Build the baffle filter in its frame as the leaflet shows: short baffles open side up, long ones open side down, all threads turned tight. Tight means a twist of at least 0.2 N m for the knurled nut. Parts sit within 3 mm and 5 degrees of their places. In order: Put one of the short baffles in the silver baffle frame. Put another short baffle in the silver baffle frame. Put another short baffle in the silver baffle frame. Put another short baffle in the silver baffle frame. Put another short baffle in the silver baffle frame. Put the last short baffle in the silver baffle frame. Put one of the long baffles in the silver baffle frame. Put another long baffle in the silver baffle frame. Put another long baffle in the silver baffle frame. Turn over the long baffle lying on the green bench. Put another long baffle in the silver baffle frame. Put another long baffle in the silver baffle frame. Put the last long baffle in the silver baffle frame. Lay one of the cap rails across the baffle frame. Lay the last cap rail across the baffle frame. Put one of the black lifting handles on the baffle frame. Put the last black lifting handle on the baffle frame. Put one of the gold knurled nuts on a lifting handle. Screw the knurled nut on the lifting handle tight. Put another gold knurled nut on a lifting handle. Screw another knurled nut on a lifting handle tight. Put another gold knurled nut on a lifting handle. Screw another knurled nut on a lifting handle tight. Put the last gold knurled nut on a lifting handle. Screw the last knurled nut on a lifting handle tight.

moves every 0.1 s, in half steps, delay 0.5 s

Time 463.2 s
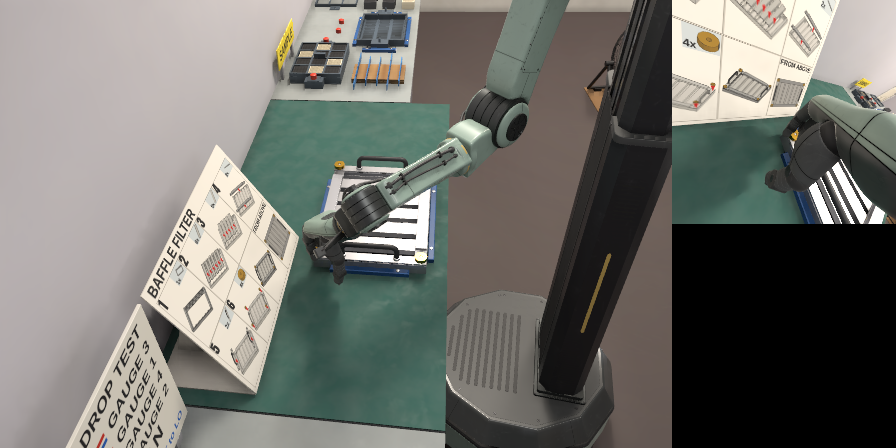C543 R485731472500600500441500581047t519511649i520602650m508552589r487549580e573664504

R505500511i499495500
R507500510i499495500
R509500511i499494500
R512500511i498494500
R515500510i498493500
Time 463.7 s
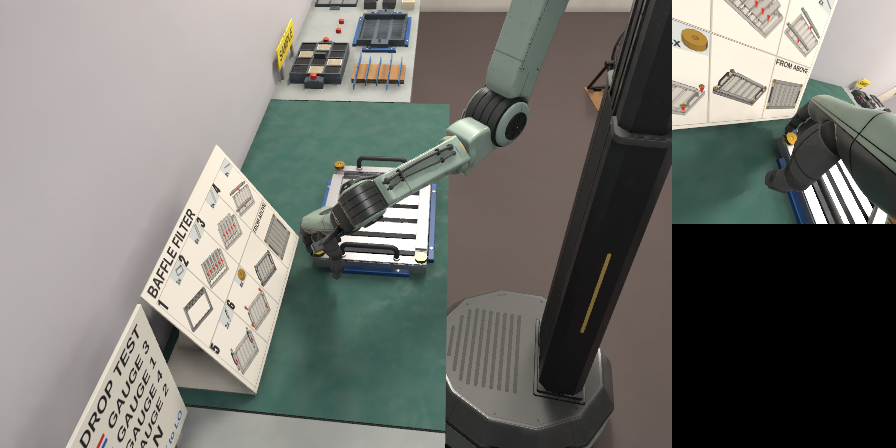C543 R484731476500600500441500581051t519511649i520609649m508552589r487549580e574665505

R515500506i498492501
R515502503i499491501
R514502500i499489501
R514500498i500488500
R512500494i502489500
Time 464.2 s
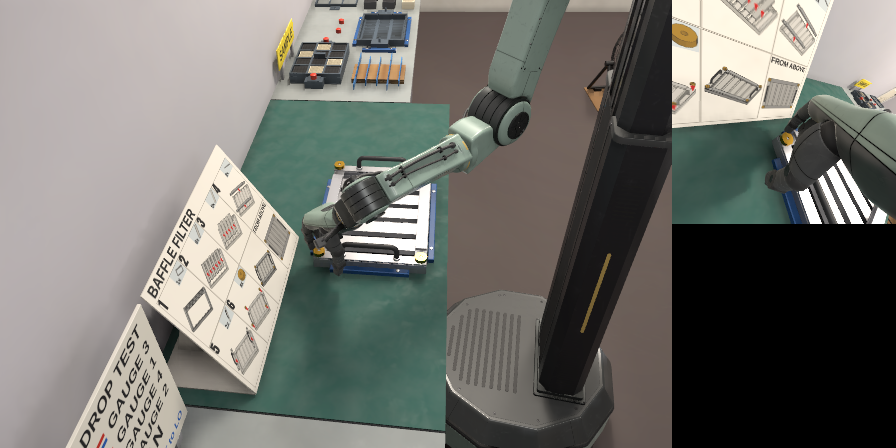C543 R485731478500600500441500580050t519511649i519607649m508552589r487549580e576666507

R513500492i502489500
R511500491i503489500
R511500488i503488500
R506498485
R503498485
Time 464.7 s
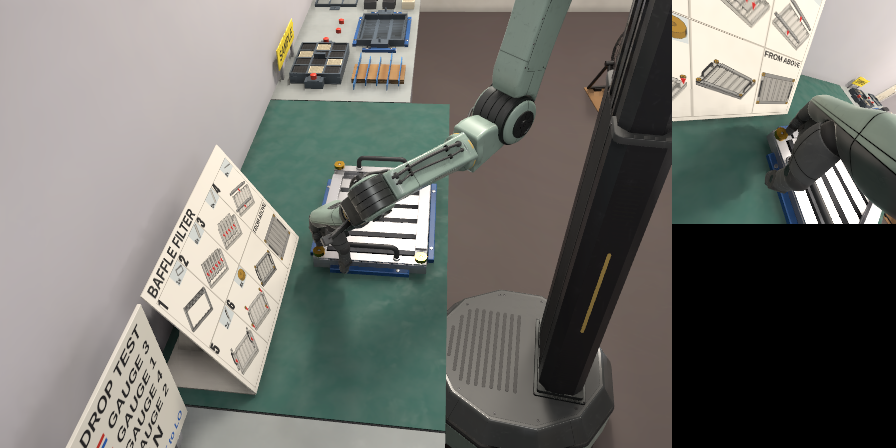C543 R488731480500600500441500581049t519511649i517605650m508552589r487549580e578666509

R503498485i503496500
R500500486i502499501
R501500488i501503501
R501500488i501505501
R499500487i501505500
